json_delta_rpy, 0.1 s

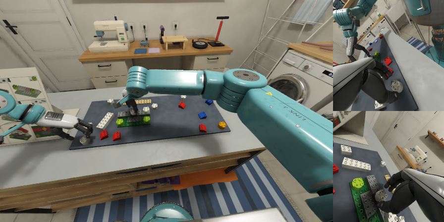R 556 106 938, 2 1 -100, 87 49 2, 37, tips 14 21 124, 24 73 125, 6 73 124. L 437 313 918, 0 0 -100, -17 98 0, 45, tips 15 -17 124, 24 -77 125, 6 -77 125. Base. Head -7 47. Camera 165 -9 1316, 68 -8 -73, -12 -99 0

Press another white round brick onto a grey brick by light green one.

{"right": {"position": {"x": -11.4, "y": -14.1, "z": 8.0}, "rotation": {"roll": 0.1, "pitch": 0.0, "yaw": 1.3}, "grip": 0.44}, "left": {"grip": 0.48}}
